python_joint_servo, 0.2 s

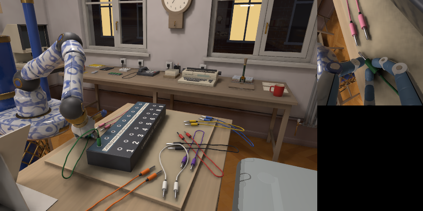R joints -15 53 -45 96 51 93 5, 446 2 29, -37 55 -75, 42 -62 -66, 16, tips 0 -20 147, 13 5 146, -12 5 146. Torso joints 507. Base. Camera 1095 -556 478, -45 82 -36, 87 49 1
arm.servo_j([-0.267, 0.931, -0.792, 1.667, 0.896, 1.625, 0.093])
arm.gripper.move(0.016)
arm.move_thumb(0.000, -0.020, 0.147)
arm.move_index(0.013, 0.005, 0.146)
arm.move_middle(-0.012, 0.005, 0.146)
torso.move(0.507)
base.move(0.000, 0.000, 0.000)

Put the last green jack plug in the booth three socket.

arm.servo_j([-0.280, 0.928, -0.814, 1.665, 0.899, 1.644, 0.094])
arm.gripper.move(0.000)
arm.move_thumb(0.000, -0.021, 0.146)
arm.move_index(0.004, 0.005, 0.143)
arm.move_middle(-0.003, 0.004, 0.142)
